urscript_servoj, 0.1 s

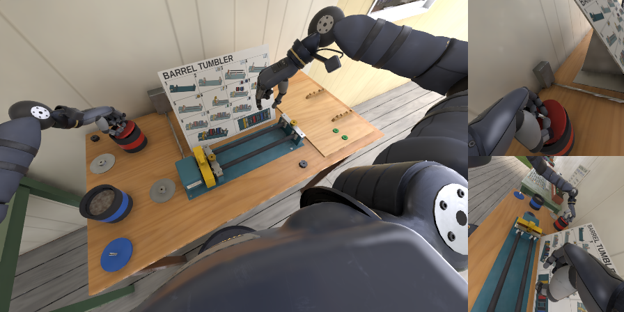R joints 115 80 -109 112 122 -67 -48, 431 -301 1040, 0 0 -100, 28 96 0, 17, tips 15 24 125, 16 69 126, 7 43 74, -9 40 66, -21 39 59. L joints 60 39 -54 74 85 -59 -8, 652 178 931, -9 -27 -96, -82 56 -9, 0, tips 18 -36 106, 19 -55 108, 6 -44 74, -10 -40 66, -21 -39 59. Torso joints 690. Base. Camera 112 -29 1386, 47 -22 -85, -43 -90 0
servoj([2.0052, 1.3987, -1.9079, 1.9494, 2.1302, -1.1663, -0.8338]) # right
rq_move(209) # right
set_thumb([0.015, 0.024, 0.125]) # right
set_index([0.016, 0.069, 0.126]) # right
set_middle([0.007, 0.043, 0.074]) # right
set_ring([-0.009, 0.040, 0.066]) # right
set_little([-0.021, 0.039, 0.059]) # right
servoj([1.0544, 0.6836, -0.9457, 1.2978, 1.4890, -1.0254, -0.1431]) # left
rq_move(255) # left
set_thumb([0.018, -0.036, 0.106]) # left
set_index([0.019, -0.055, 0.108]) # left
set_middle([0.006, -0.044, 0.074]) # left
set_ring([-0.010, -0.040, 0.066]) # left
set_little([-0.021, -0.039, 0.059]) # left
set_torso([0.690])
set_base([0.000, 0.000, 0.0000])

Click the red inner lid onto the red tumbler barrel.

rq_move(208) # right
set_thumb([0.015, 0.023, 0.125]) # right
set_ring([-0.009, 0.041, 0.066]) # right
set_thumb([0.018, -0.039, 0.107]) # left
set_index([0.020, -0.051, 0.108]) # left
set_ring([-0.010, -0.040, 0.065]) # left
set_little([-0.020, -0.039, 0.059]) # left
set_base([0.000, 0.000, -0.0001])
